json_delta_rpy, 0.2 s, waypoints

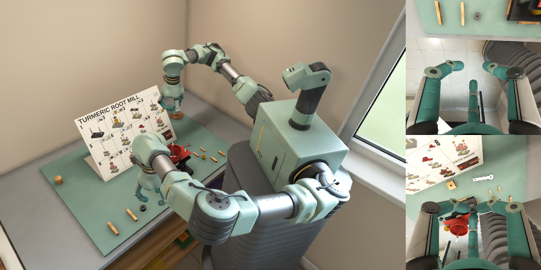R 363 -401 268, 0 -1 -100, -94 35 -1, 16, tips 0 -17 132, 13 7 132, -14 7 133. L 499 3 222, 0 0 -100, -46 -89 0, 41, tips 0 28 147, 25 -14 147, -25 -14 147. Base. Camera 527 547 986, -23 -71 -67, -96 26 6

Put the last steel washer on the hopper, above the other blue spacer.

{"right": {"position": {"x": -13.7, "y": 77.2, "z": -22.5}, "rotation": {"roll": 1.2, "pitch": 0.0, "yaw": -5.0}, "grip": 0.00, "thumb": {"thumb_x": 0.0, "thumb_y": 3.6, "thumb_z": -2.0}, "index": {"index_x": -5.0, "index_y": -2.7, "index_z": -3.3}, "middle": {"middle_x": 5.0, "middle_y": -2.6, "middle_z": -3.5}}, "left": {"thumb": {"thumb_x": 0.0, "thumb_y": -0.1, "thumb_z": 0.0}, "index": {"index_x": 0.1, "index_y": 0.1, "index_z": 0.0}, "middle": {"middle_x": 0.2, "middle_y": 0.2, "middle_z": 0.0}}, "base": {"forward": 0.0, "left": 0.1, "turn_left": 0.0}}
